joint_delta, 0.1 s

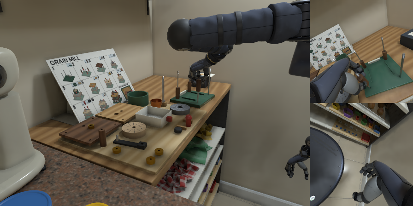R joints -24 12 -8 49 26 -10 -12, 96 -290 488, -37 0 -93, 93 0 -37, 60, tips 15 9 125, 21 84 126, 4 85 125, -12 85 122, -28 87 109. L joints 83 42 -102 126 33 -83 117, 498 117 1025, 14 -19 -97, -93 -35 -6, 13, tips 14 -31 124, 23 -58 125, 6 -61 125, -10 -43 55, -22 -42 51. Torso joints 800. Camera -155 956 1308, 71 -61 -35, -65 -76 -1

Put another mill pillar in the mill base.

R501500499499501500500499t500500500i500499500m500499500r500500500l500500500 L442535493499413573543487t500487496i500505498m500507497r500501500l500500500
